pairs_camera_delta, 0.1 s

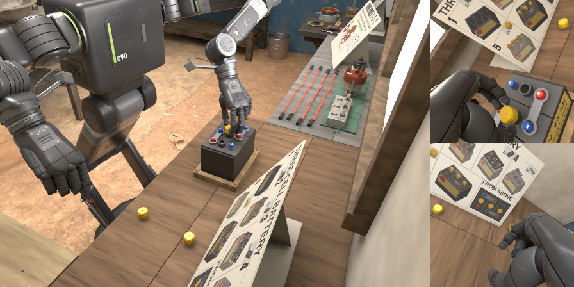R -266 85 596, -1 80 61, 81 36 -46, 20, tips 15 22 124, 15 72 126, 6 44 74, -10 41 66, -21 39 59. L 44 -51 923, -2 79 61, -44 -55 70, 31, tips 15 -23 124, 23 -70 126, 6 -70 126, -10 -40 66, -21 -40 59. Base. Camera 671, 2 -80 -61

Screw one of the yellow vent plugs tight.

R: position x=+0 y=+1 z=+0 rotation rx=+0.1 ry=+0.0 rz=+0.0 grip=-1 thumb thumb_x=+0 thumb_y=+0 thumb_z=+0 index index_x=+0 index_y=-1 index_z=+0 middle middle_x=+0 middle_y=+0 middle_z=+0 ring ring_x=+0 ring_y=+0 ring_z=+0 little little_x=+0 little_y=+0 little_z=+0 | L: position x=-1 y=+0 z=-2 rotation rx=+0.3 ry=-22.6 rz=-17.8 grip=-1 thumb thumb_x=+0 thumb_y=+0 thumb_z=+0 index index_x=+0 index_y=+0 index_z=+0 middle middle_x=+0 middle_y=+0 middle_z=+0 ring ring_x=+0 ring_y=+0 ring_z=+0 little little_x=-1 little_y=+0 little_z=-1 | base forward=+0 left=+0 turn_left=+0.0
